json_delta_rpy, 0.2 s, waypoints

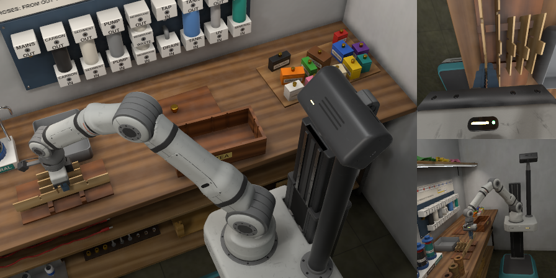R 513 -385 108, 0 0 -100, -1 -100 0, 3. Base. Camera 404 638 1463, -21 -59 -78, -92 38 -3

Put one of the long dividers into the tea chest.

{"arm": {"position": {"x": -13.2, "y": -1.0, "z": 46.8}, "rotation": {"roll": 0.0, "pitch": 0.0, "yaw": -5.0}, "grip": 0.00}, "base": {"forward": 0.1, "left": 0.0, "turn_left": 0.0}}
